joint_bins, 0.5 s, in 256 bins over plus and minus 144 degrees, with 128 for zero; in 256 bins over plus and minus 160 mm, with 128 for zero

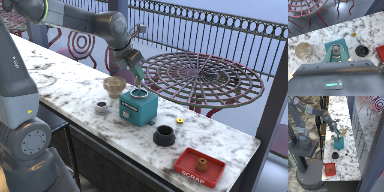R joints -17 3 108 -10 39 18, 475 32 185, 52 4 -85, 8 -100 0, 23. Torso joints 504. Camera -8 -663 574, 52 70 -49, 82 -57 4

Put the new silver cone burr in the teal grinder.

128 130 131 127 124 129 0 128
